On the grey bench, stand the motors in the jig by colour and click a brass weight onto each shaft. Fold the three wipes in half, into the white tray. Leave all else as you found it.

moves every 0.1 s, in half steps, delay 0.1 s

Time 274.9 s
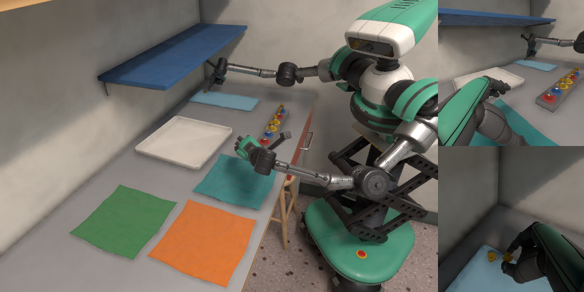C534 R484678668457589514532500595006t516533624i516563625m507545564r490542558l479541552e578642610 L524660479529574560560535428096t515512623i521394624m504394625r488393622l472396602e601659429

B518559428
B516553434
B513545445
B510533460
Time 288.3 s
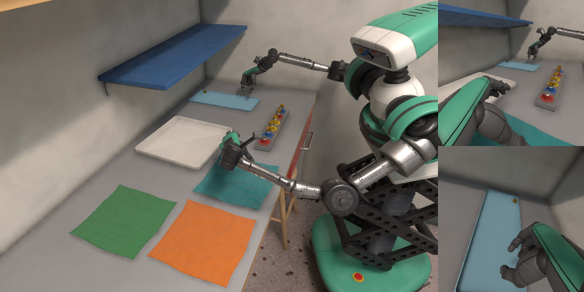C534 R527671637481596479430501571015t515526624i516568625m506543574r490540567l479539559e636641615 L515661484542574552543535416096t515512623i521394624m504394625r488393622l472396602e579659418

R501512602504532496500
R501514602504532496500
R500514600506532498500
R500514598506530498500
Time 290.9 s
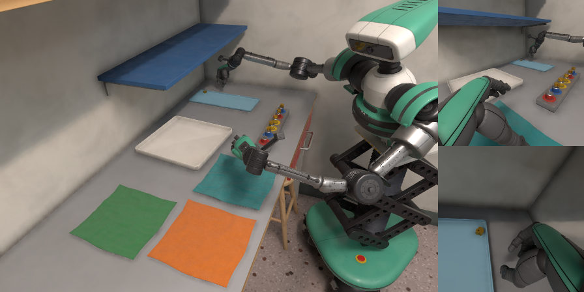C534 R485677668483598488442500582015t515526624i516568625m506543574r490540567l479539559e586640628 L524660479527574561563535430096t515512623i521394624m504394625r488393622l472396602e605659433

B494458550
B495466541
B495476529
B497487516
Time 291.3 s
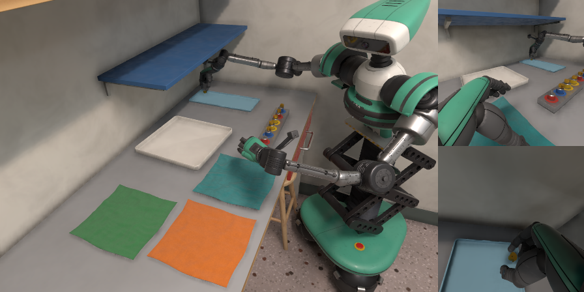C534 R465678660485598486432500573015t515526624i516568625m506543574r490540567l479539559e572640632 L529661478519574564572534439096t515512623i521394624m504394625r488393622l472396602e615659441

hold
hold
hold
hold
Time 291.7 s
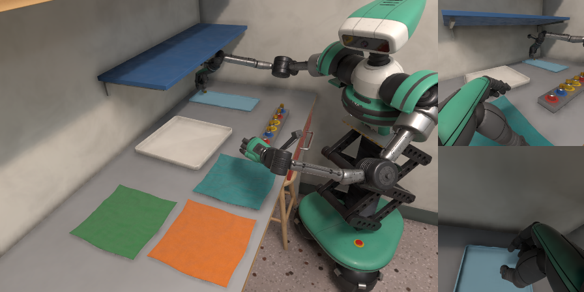C534 R463677658485598486431500572015t515526624i516568625m506543574r490540567l479539559e571640632 L530661477518574565573535441096t515512623i521394624m504394625r488393622l472396602e616659442

hold
hold
hold
hold
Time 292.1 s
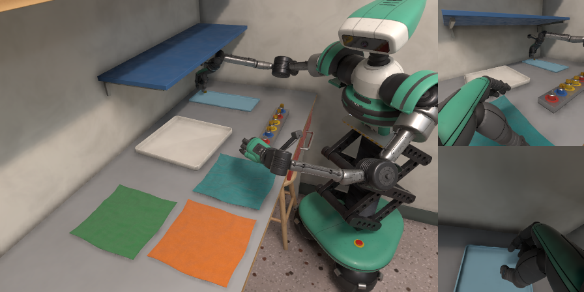C534 R463677658485598486431500572015t515526624i516568625m506543574r490540567l479539559e571640633 L530661477518574565573535441096t515512623i521394624m504394625r488393622l472396602e616659442

R504500506
R507502516
R514506527
R518508535
R520510537500502500500
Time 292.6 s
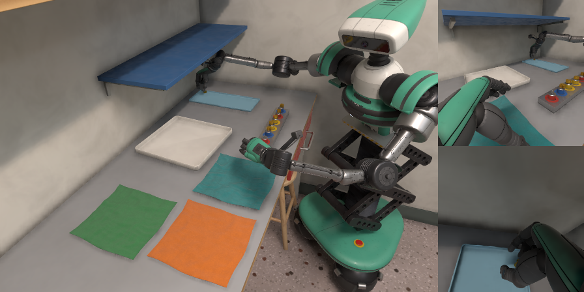C534 R465678662485598486431500572015t515526624i516568625m506543574r490540567l479539559e573640634 L530661477518574565573535441096t515512623i521394624m504394625r488393622l472396602e616659442

R518508533
R514506525
R509502517
hold
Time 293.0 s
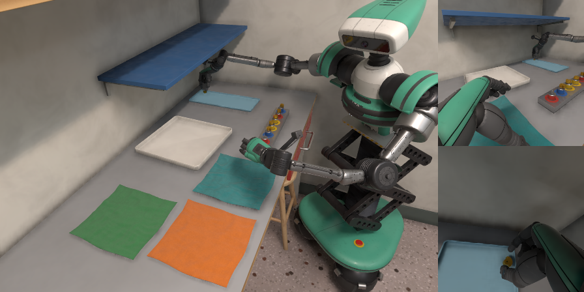C534 R468680668485598485431500573015t515526624i516568625m506543574r490540567l479539559e575639636 L530661477518574565573535441096t515512623i521394624m504394625r488393622l472396602e616659442

hold
R500500500
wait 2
R502502500i499501500
R502506500t500504499i500497499m500500499r500500499
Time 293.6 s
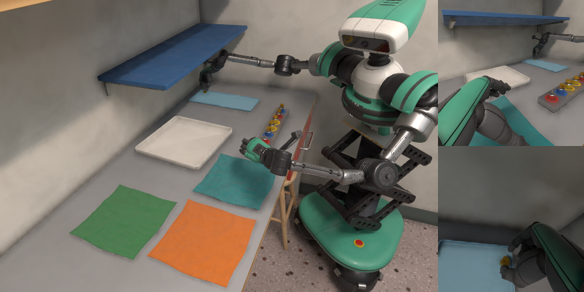C534 R468680669485598486431500573015t515526624i516568625m506543574r490540567l479539559e575639636 L530661477518574565573535441096t515512623i521394624m504394625r488393622l472396602e616659442

R502508502t500501500i499500500m500501500
Rt500502500i500499500m500501500
R500504500t501506499i501495499m500500499r500500498l500500499
Rt501512497i502488497m500500497r500500497l500500497
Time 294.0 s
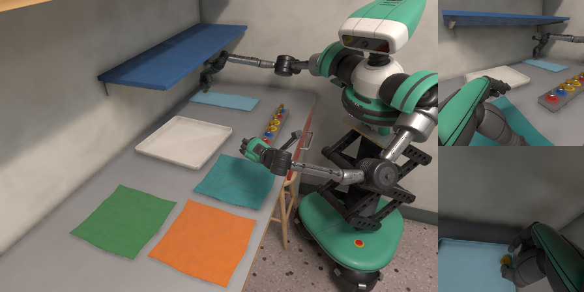C534 R468682669485598486431500573013t515528624i515567625m506544574r490540566l479539559e575640636 L530661477518574565573535441096t515512623i521394624m504394625r488393622l472396602e616659442

Rt500498501i500502501m500500501r500500501l500500501
Rt500500501i500500501m500500501r500500501l500500501
Rt499493502i498506502m500500502r500500502
Rm500500501
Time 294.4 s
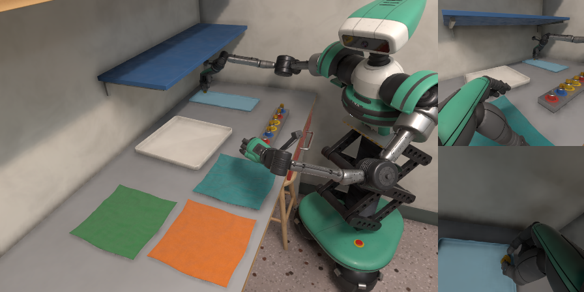C534 R468682669485598486431500573008t515531624i516564625m506544574r490540566l479539559e575640636 L530661477518574565573535441096t515512623i521394624m504394625r488393622l472396602e616659442

R502498500502502502500
R502502500
R500508502500500500500
R500512500
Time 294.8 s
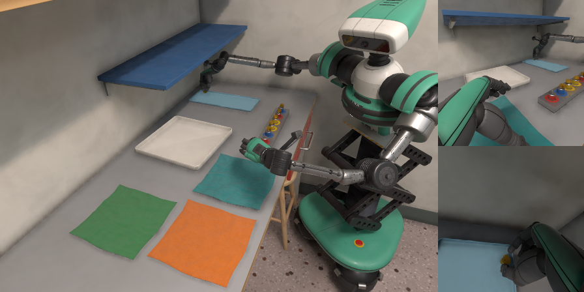C534 R469682669484598487432499573012t515528624i515566625m506544574r490540566l479539559e576640636 L530661477518574565573535441096t515512623i521394624m504394625r488393622l472396602e616659442

R500512500
R500510500
R500508500
hold
